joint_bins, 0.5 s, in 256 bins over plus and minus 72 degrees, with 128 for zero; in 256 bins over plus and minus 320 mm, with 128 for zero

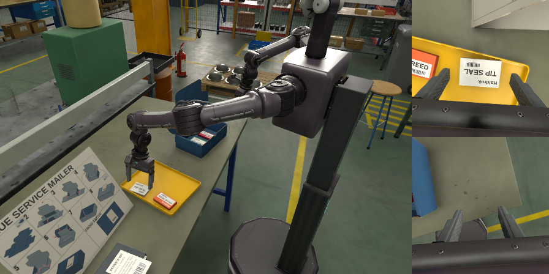R joints 100 54 -116 116 -65 -13 -34, 460 -218 998, 22 1 -97, 5 -100 0, 56. L joints 81 56 -107 63 -71 -6 23, 502 502 911, -5 22 -97, 97 23 0, 97. Torso joints 839. Base. Camera -204 1014 1742, 48 -66 -58, -80 -60 3

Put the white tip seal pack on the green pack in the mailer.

128 128 128 128 128 128 128 129 122 125 127 123 134 128 128 219 128 128 128 128
